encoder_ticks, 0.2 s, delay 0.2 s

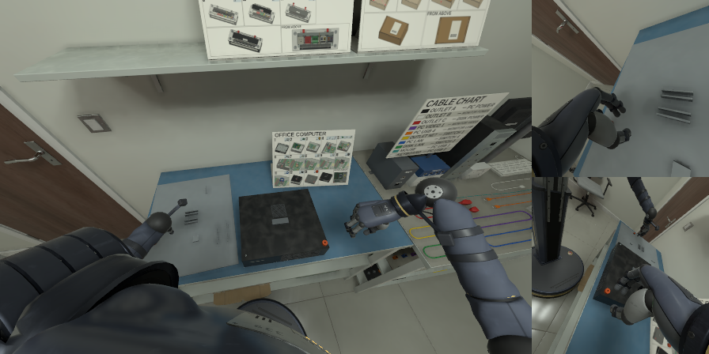R joints 34 34 -32 98 84 -98 -71, 445 -163 249, 0 0 -100, -37 93 0, 28, tips 15 25 124, 24 69 126, 6 68 125, -10 40 66, -21 39 60. L joints -34 33 15 107 -1 -72 86, 266 536 69, 0 0 -100, -19 -98 0, 31, tips 15 -24 124, 23 -70 125, 6 -69 125, -10 -40 66, -22 -39 60. Torso joints 880. Base. Camera 122 28 788, 60 24 -76, 37 -93 0
2429,2440,1688,3165,2999,930,1246,28,15,25,124,24,69,126,6,68,125,-10,40,66,-21,39,60,1661,2421,2223,3264,2035,1224,3023,31,15,-24,124,23,-70,125,6,-69,125,-10,-40,66,-22,-39,60,880,0,0,2048

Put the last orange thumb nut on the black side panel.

2561,2353,1431,2993,3032,884,921,28,15,26,124,24,69,125,6,68,125,-10,40,66,-21,39,60,1674,2376,2296,3179,2027,1177,3108,31,15,-24,124,23,-70,125,6,-69,125,-10,-40,66,-21,-39,60,880,0,0,2048
